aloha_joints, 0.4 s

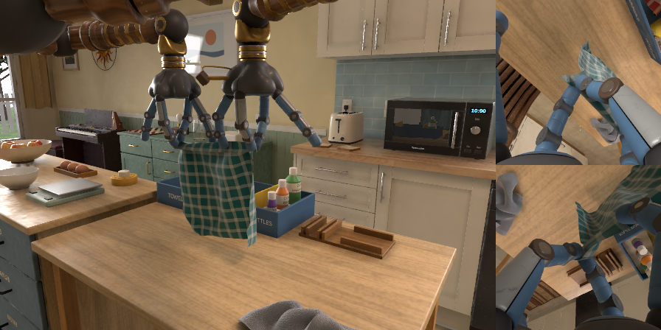R joints 54 99 -88 123 99 -87 61, 562 -200 302, 0 0 -100, 99 16 0, 0, tips 0 -6 176, 75 0 179, -1 13 178, -146 0 158. L joints 34 94 -87 119 95 -90 -87, 559 50 291, 0 0 -100, 99 15 0, 0, tips 0 8 180, 115 0 177, -1 -11 180, -116 0 177. Torso joints 413. Base. Camera -70 -678 437, 77 60 -23, 61 -79 0
[0.600, 1.647, -1.515, 2.069, 1.663, -1.579, -1.515, 0.00, 0.000, 0.008, 0.180, 0.115, 0.000, 0.177, -0.001, -0.011, 0.180, -0.116, 0.000, 0.177, 0.935, 1.733, -1.530, 2.155, 1.725, -1.518, 1.060, 0.00, 0.000, -0.006, 0.176, 0.075, 0.000, 0.179, -0.001, 0.013, 0.178, -0.146, 0.000, 0.158, 0.413, 0.000, 0.000, 0.000]

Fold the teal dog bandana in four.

[0.620, 1.617, -1.544, 2.118, 1.638, -1.567, -1.489, 0.00, 0.000, -0.022, 0.159, 0.116, 0.000, 0.176, 0.000, 0.031, 0.148, -0.116, 0.000, 0.177, 0.938, 1.711, -1.562, 2.199, 1.703, -1.505, 1.102, 0.00, 0.000, 0.001, 0.172, 0.075, 0.000, 0.179, 0.000, 0.001, 0.171, -0.146, 0.000, 0.158, 0.414, 0.000, 0.000, 0.000]
